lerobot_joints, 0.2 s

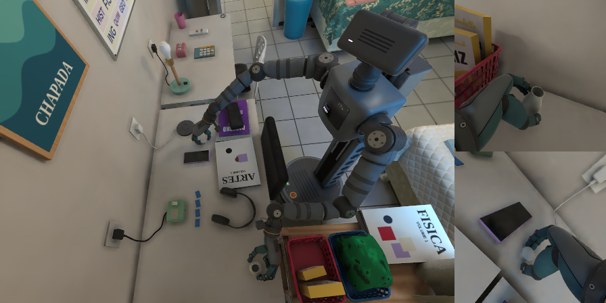R joints 83 32 -119 47 -83 27 -161, 634 -262 774, 0 0 -100, 100 5 0, 38, tips 15 20 124, 24 73 125, 6 74 125, -10 42 60, -22 41 54. L joints 31 30 -24 82 -23 -82 139, 578 400 849, 77 23 -60, 27 -96 -3, 47, tips 15 -16 124, 24 -77 126, 6 -79 125, -10 -40 60, -22 -40 54. Torso joints 677. Camera 578 407 1739, -4 -50 -87, -95 29 -12
{"right_j1.pos": 83.5, "right_j2.pos": 31.6, "right_j3.pos": -118.7, "right_j4.pos": 46.8, "right_j5.pos": -83.5, "right_j6.pos": 26.8, "right_j7.pos": -161.2, "right_grip.pos": 40, "right_thumb_x.pos": 14.9, "right_thumb_y.pos": 20.2, "right_thumb_z.pos": 124.1, "right_index_x.pos": 23.9, "right_index_y.pos": 73.2, "right_index_z.pos": 125.3, "right_middle_x.pos": 5.8, "right_middle_y.pos": 73.8, "right_middle_z.pos": 125.2, "right_ring_x.pos": -9.9, "right_ring_y.pos": 41.6, "right_ring_z.pos": 60.2, "right_little_x.pos": -22.0, "right_little_y.pos": 40.6, "right_little_z.pos": 54.2, "left_j1.pos": 30.7, "left_j2.pos": 29.6, "left_j3.pos": -23.8, "left_j4.pos": 81.6, "left_j5.pos": -23.1, "left_j6.pos": -82.4, "left_j7.pos": 138.9, "left_grip.pos": 49, "left_thumb_x.pos": 15.1, "left_thumb_y.pos": -15.7, "left_thumb_z.pos": 124.2, "left_index_x.pos": 23.9, "left_index_y.pos": -77.0, "left_index_z.pos": 125.5, "left_middle_x.pos": 6.3, "left_middle_y.pos": -79.2, "left_middle_z.pos": 125.4, "left_ring_x.pos": -10.0, "left_ring_y.pos": -40.4, "left_ring_z.pos": 60.1, "left_little_x.pos": -22.0, "left_little_y.pos": -40.0, "left_little_z.pos": 54.0, "t1.pos": 677.2}

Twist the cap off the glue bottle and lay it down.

{"right_j1.pos": 83.5, "right_j2.pos": 31.7, "right_j3.pos": -118.9, "right_j4.pos": 47.0, "right_j5.pos": -83.6, "right_j6.pos": 26.7, "right_j7.pos": -161.0, "right_grip.pos": 49, "right_thumb_x.pos": 14.9, "right_thumb_y.pos": 13.2, "right_thumb_z.pos": 124.1, "right_index_x.pos": 23.9, "right_index_y.pos": 78.2, "right_index_z.pos": 125.3, "right_middle_x.pos": 6.8, "right_middle_y.pos": 80.8, "right_middle_z.pos": 125.2, "right_ring_x.pos": -10.0, "right_ring_y.pos": 40.7, "right_ring_z.pos": 63.6, "right_little_x.pos": -22.0, "right_little_y.pos": 40.6, "right_little_z.pos": 57.2, "left_j1.pos": 30.7, "left_j2.pos": 29.7, "left_j3.pos": -23.7, "left_j4.pos": 81.7, "left_j5.pos": -23.0, "left_j6.pos": -82.4, "left_j7.pos": 138.7, "left_grip.pos": 54, "left_thumb_x.pos": 15.1, "left_thumb_y.pos": -10.7, "left_thumb_z.pos": 124.2, "left_index_x.pos": 23.9, "left_index_y.pos": -83.0, "left_index_z.pos": 125.5, "left_middle_x.pos": 6.3, "left_middle_y.pos": -82.2, "left_middle_z.pos": 125.4, "left_ring_x.pos": -10.0, "left_ring_y.pos": -39.4, "left_ring_z.pos": 63.1, "left_little_x.pos": -21.0, "left_little_y.pos": -40.0, "left_little_z.pos": 56.0, "t1.pos": 677.2}
